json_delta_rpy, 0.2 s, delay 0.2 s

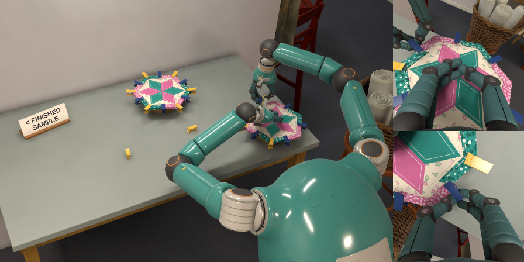R 647 -197 871, 0 0 -100, 72 69 0, 0, tips 0 -9 145, 12 9 147, -12 4 145. L 521 -180 885, 28 -78 -55, -90 -41 12, 0, tips 0 8 144, 12 -1 146, -12 0 142. Base. Camera -693 833 2182, 65 -36 -67, -45 -89 5

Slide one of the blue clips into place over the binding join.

{"right": {"position": {"x": -4.1, "y": -0.3, "z": 0.4}, "rotation": {"roll": 0.0, "pitch": 0.0, "yaw": 1.4}, "thumb": {"thumb_x": 0.0, "thumb_y": 1.7, "thumb_z": -0.8}, "index": {"index_x": 0.0, "index_y": -1.6, "index_z": -0.5}, "middle": {"middle_x": 0.0, "middle_y": -1.6, "middle_z": -0.5}}}
